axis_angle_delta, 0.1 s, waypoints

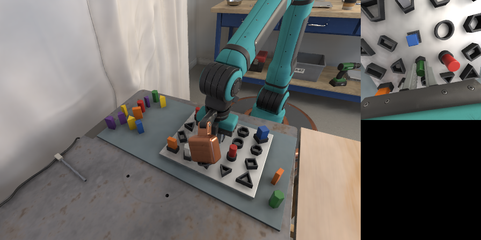R 653 -41 792, 1 0 -100, -12 99 0, 17. Camera 1021 135 1244, -58 -49 -65, -61 79 -6

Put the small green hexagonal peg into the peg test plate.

position: 0.0 0.0 -0.2; rotation: -0.14 0.62 -0.77 0.7; gripper: 3.2
